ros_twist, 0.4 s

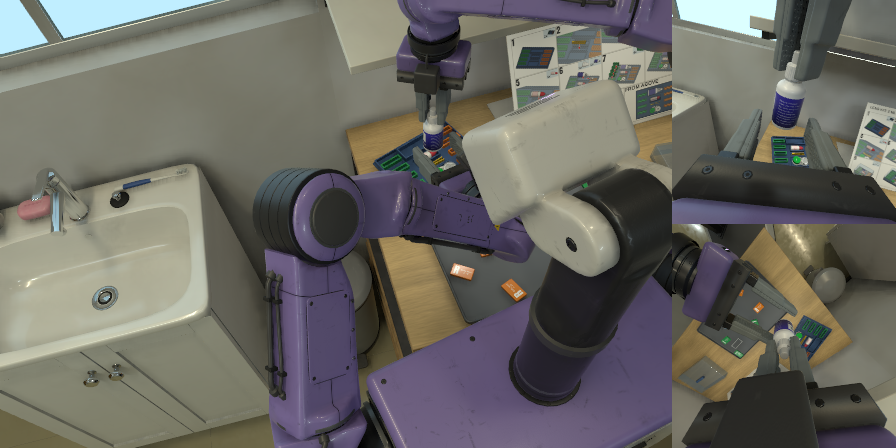R 474 -109 1209, 0 0 -100, 69 72 0, 18. L 460 -109 1137, 99 -1 -16, -1 -100 -1, 56. Base. Camera -71 197 1827, 56 -12 -82, -39 -91 -14

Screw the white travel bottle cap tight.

right_twist: {linear: {x: 0.000, y: 0.000, z: 0.000}, angular: {x: 0.00, y: 0.00, z: 0.00}}
right_gripper: {position: 0.000}
left_twist: {linear: {x: 0.019, y: 0.000, z: -0.002}, angular: {x: 0.00, y: 0.00, z: 0.00}}
left_gripper: {position: 0.056}
cmd_vel: {linear: {x: 0.000, y: 0.000}, angular: {z: 0.000}}
